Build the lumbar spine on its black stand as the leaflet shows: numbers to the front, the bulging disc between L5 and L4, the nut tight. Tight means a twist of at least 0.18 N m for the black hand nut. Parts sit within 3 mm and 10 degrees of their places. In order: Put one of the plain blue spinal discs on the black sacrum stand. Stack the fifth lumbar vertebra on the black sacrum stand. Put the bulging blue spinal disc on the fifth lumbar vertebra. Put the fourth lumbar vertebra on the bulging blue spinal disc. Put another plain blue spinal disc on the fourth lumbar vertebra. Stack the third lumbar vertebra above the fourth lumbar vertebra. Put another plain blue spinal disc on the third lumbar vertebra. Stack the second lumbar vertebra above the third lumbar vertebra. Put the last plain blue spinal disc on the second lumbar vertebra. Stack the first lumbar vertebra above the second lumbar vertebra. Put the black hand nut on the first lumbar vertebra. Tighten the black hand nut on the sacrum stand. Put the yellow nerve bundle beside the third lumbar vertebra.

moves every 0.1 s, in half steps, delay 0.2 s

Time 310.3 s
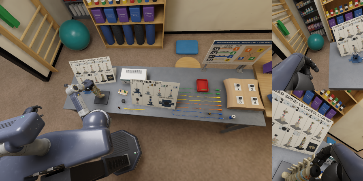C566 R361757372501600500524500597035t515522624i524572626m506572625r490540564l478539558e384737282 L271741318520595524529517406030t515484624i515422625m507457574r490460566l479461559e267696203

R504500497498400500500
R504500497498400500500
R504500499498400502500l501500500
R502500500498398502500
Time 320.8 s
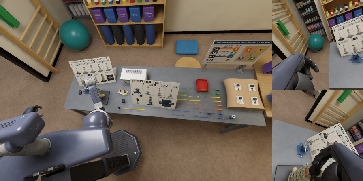C566 R361757372500600499428501570020t514528624i524564625m506562625r491541558l479540553e403744296 L271741318520595524529517406030t515484624i515422625m507457574r490460566l479461559e267696202

R498498498500606500500r500501499l500501499
R498498498500608498500
R498500498500608498500
R498498500500608498500t505517495m500494498r499501499
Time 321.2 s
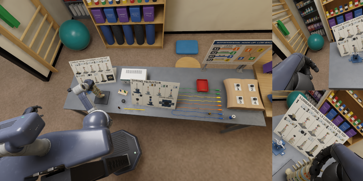C566 R361757372499600499502501600020t513528624i524564625m506562625r490542557l478541552e400744288 L271741318520595524529517406030t515484624i515422625m507457574r490460566l479461559e267696203

R498498500500606498500
R498498500500606498500
R498498500500608498500
R500498502500608498500e423408549
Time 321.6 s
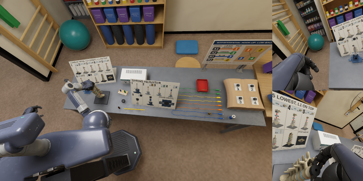C566 R361757372499600500574501567020t513528624i524563625m506562625r490543556l478542551e385736292 L271741318520595524530517406030t515484624i515422625m507457574r490460566l479461559e267696203

R500498502500604500500e430396552
R500498502500588500500t507517496i499492498e455406556
R500498502500568500500e472422551
R502496502500538500500
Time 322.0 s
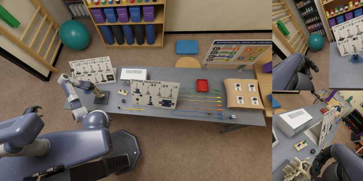C566 R361757371500600500600500493020t513528624i524564625m506563625r489543556l478542551e370718303 L270741318520595524530517406030t515484624i515422625m507457574r490460566l479461559e267696203

hold
R503498504
hold
hold
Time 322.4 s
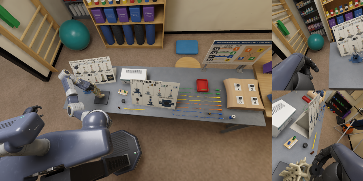C566 R361757371500600500595500470020t514529624i524564626m506563625r489543556l478542551e366708309 L271741318520595524530517406030t515484624i515422625m507457574r490460566l479461559e267696203

Rt505512497i499493498m499494498
R503498504498496500500t502504499i499497499m500498499
R503498504500486500500t500499500i500501500m500501500
R503498504500470500500t500498500i500502500m501502500
R502498502500448500500t500497500i500503500m500503500e498532454
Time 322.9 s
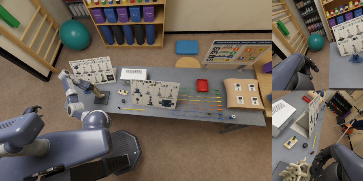C566 R361757371500600500596500470020t514528624i524565626m506563625r489543556l478542551e367708309 L271741318520595524529517406030t515484624i515422625m507457574r490460566l479461559e267696203

R502498498500426500500t501496500i500504500m500503500
R501498496500412500500t501495500i500505500m500506500r500500503l501498502
R501498496500404500500t501497500r500499504l501497503
R502498498500400500500t501499500m500503500r500498507l500498505
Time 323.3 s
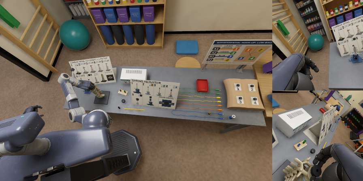C566 R361757372500600500600500508028t514525624i524568626m506567625r489543556l478542551e367716299 L271741318520595524529517406030t515484624i515422625m507457574r490460566l479461559e267696203

R504500499500398500500r500499504
R504500499500400500500r500501503l501500503e556554458
R502498500500400500500r500500502l501500502
R502498500500400500500r500500502
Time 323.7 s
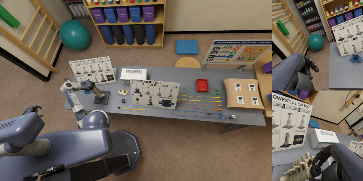C566 R361757372500600500567500574035t515522624i524571626m506572625r490541562l478539556e377732286 L271741318520595524529517406030t515484624i515422625m507457574r490460566l479461559e267696203

R504500497500400500500l500500502
R504500497500400500500r500499501
R504500499500400500500r500499501
R504500499500398502500r500499501
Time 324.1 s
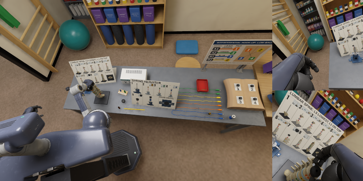C566 R361757372500600500496500600035t515522624i524571626m506572625r490541565l479539558e390741282 L271741318520595524529517406030t515484624i515422625m507457574r490460566l479461559e267696203

R504502499498398502500e496490551
R502500500498400500500
R502500498498400500500
R504500497498398500500
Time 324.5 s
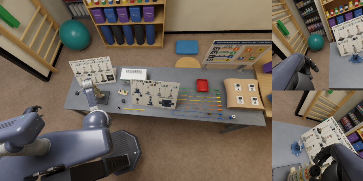C566 R361757372501600500427500568035t515522624i524571626m506572625r490540566l478539559e394742290 L271741318520595524529517406030t515484624i515422625m507457574r490460566l479461559e267696203

R504498499498398502500e490460585
R504498499498400502500
R504498499500404500500
R506498499500424500500
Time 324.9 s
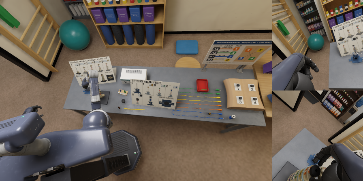C566 R360757372500600500400500498035t515522624i524571626m506572625r490540566l478539559e392735307 L271741318520595524529517406030t515484624i515422625m507457574r490460566l479461559e267696202

R502496500500446500500e520476545
R502498498500462500500e541488542
R506500497500480500500
hold
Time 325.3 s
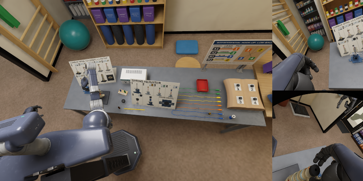C566 R360757372500600501418501442035t515522624i524571626m506572625r490540566l478539559e394727320 L271741318520595524529517406030t515484624i515422625m507457574r490460566l479461559e267696202

hold
hold
hold
Ri500498500m500499500
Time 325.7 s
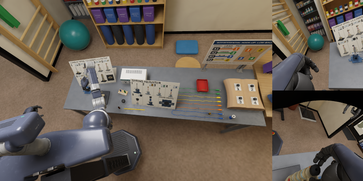C566 R361757372500600500424501435035t515522624i524571626m506572625r490540566l478539559e398727323 L271741318520595524529517406030t515484624i515422625m507457574r490460566l479461559e268696202

Rt500505500i500494500m500495500
Rm500495500
Ri500494500m500495500
R502500498500502500500t500504500i500494500m500495500
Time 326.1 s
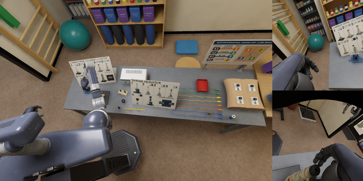C566 R361757372500600500424501435032t515523624i524569626m506570625r490540566l478539559e398727323 L271741318520595524530517406030t515484624i515422625m507457574r490460566l479461559e268696202

Rt500504500i500499500m500495500
Rt500499500m500495500
Rt500502499i499496499m500499499
R504500499500504500500t501509498i499492498m500497498r500500499l500500499
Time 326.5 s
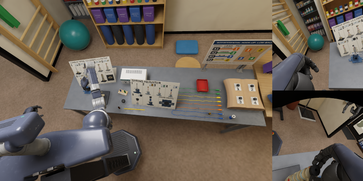C566 R360757372500600500423501436023t515526625i524565626m506564626r490540566l478539559e398727323 L271741318520595524529517406030t515484624i515422625m507457574r490460566l479461559e268696202

R504498499500522500500t501515497i499491498m500495498r500500497l501500497
R504498499500544500500m500494498
R504500497500572502500t502512497i498491498r500500497l501501497
R502500498500596502500r500500497l501501497
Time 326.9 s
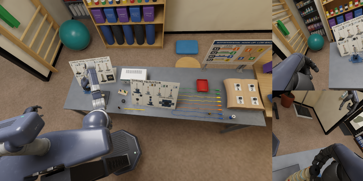C566 R361757372501600500416501446020t514528624i525564626m506563625r490540564l479539557e398728321 L271741318520595524529517406030t515484624i515422625m507457574r490460566l479461559e267696202

R502500498500604500500t503513496i498491497
R502500498500606500500t504516496i498491497r500500497l500500498
R502500498500608500500t504518495i498491497m499494497l500500498
R502500498500606500500i498491497m499493497r500501497l500500498
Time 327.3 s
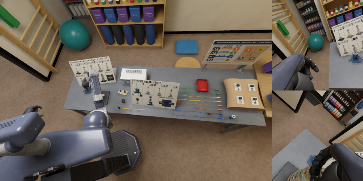C566 R361757372500600500401500515020t513527624i524562626m506562625r490540560l479540554e399738307 L271741318520595524529517406030t515484624i515422625m507457574r490460566l479461559e268696202

R502500498500606500500l500501498
R502500498500608500500t505518495
R500500498500606500500
R500500498500606498500i498490497r500501499l500501499
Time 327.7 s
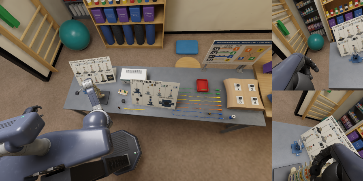C566 R361757372500600499444501583020t513528624i524563626m505562625r490541557l478540552e403745292 L271741318520595524529517406030t515484624i515422625m507457574r490460566l479461559e267696202

R500500498500608498500
R500500500500608498500e430470508
R500498500500608498500r499502499
R500498498500608498500
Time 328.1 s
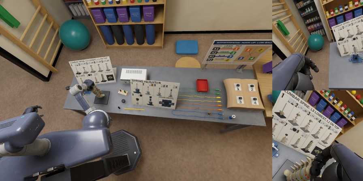C566 R361757372499600500522501598020t514528624i524562626m505562625r490542556l478542551e397743288 L271741318520595524529517406030t515484624i515422625m507457574r490460566l479461559e267696203

R500500500500608498500
R500498500498606498500
R502498500498606498500e430410556
R502498500500606498500e432396556
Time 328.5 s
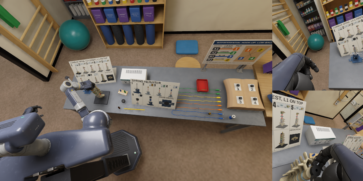C566 R361757372499600500587500550019t513528624i524562626m505562625r489543556l478542551e381733294 L271741318520595524529517406030t515484624i515422625m507457574r490460566l479461559e267696203

R500498500500590498500
R500498500498568500500e476424551
R502496500498538502500
R500496500
